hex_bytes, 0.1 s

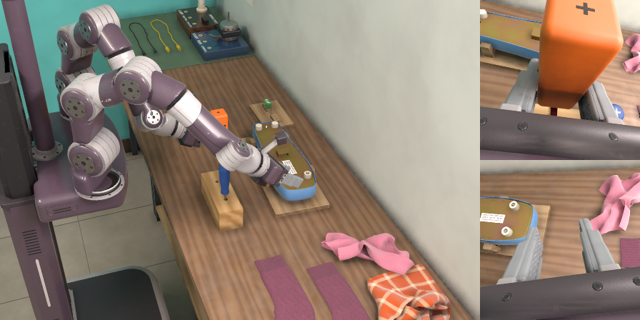R 137 981 1237, 67 62 41, 53 0 -85, 46. L -47 980 1410, 85 46 27, 32 -2 -95, 46. Base. Camera 1206, 0 60 80, 100 -1 0

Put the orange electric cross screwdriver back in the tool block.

8008008008008008008397FC8038038008008009C9800800800
